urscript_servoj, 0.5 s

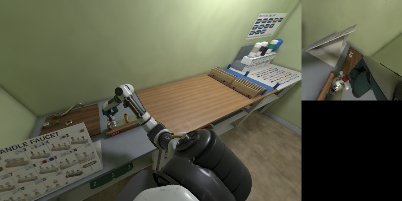R joints 29 18 97 60 -95 -44, 531 -196 163, 9 18 -98, 45 87 20, 0, tips 21 44 80, 17 48 124, 6 44 74, -10 40 66, -22 39 60. Torso joints 440. Base. Head -48 42. Camera 49 -65 689, 50 -55 -67, -74 -67 0
servoj([0.5082, 0.3138, 1.6975, 1.0479, -1.6498, -0.7762])
rq_move(255)
set_thumb([0.021, 0.044, 0.080])
set_index([0.017, 0.048, 0.124])
set_middle([0.006, 0.044, 0.074])
set_ring([-0.010, 0.040, 0.066])
set_little([-0.022, 0.039, 0.060])
set_torso([0.440])
set_base([0.000, 0.000, 0.0000])
set_head([-0.8371, 0.7331])

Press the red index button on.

servoj([0.4794, 0.2971, 1.6421, 1.0264, -1.6001, -0.8444])
set_index([0.017, 0.047, 0.125])
set_ring([-0.010, 0.040, 0.067])
set_little([-0.022, 0.038, 0.060])
set_head([-0.8346, 0.7330])
